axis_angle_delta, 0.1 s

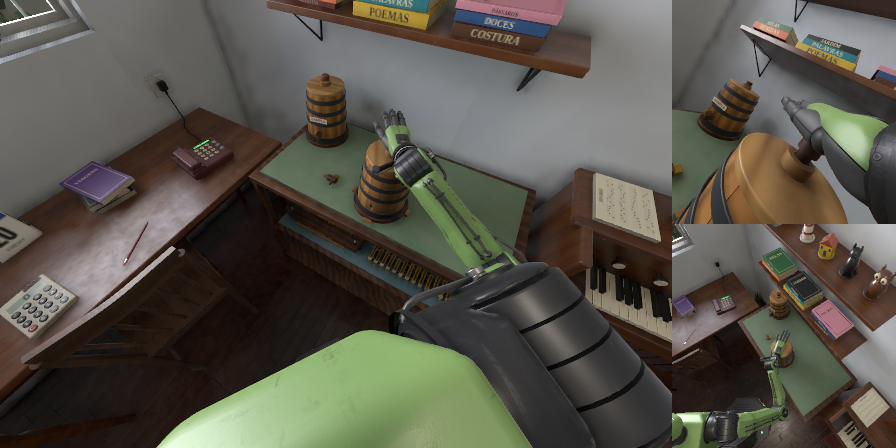R 579 -407 1012, 51 -21 -83, 76 -34 55, 30, tips 56 104 74, 27 143 97, 4 153 102, -18 145 97. Base. Camera 114 -29 1484, 50 -22 -84, -41 -91 0

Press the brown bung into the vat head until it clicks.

position: 0.0 0.0 -0.7; rotation: 0.08 0.04 1.00 0.8; gripper: 3.0; thumb: 0.0 0.0 -0.1; index: 0.0 0.0 0.0; middle: 0.0 0.0 0.0
base: 0.0 0.0 0.0
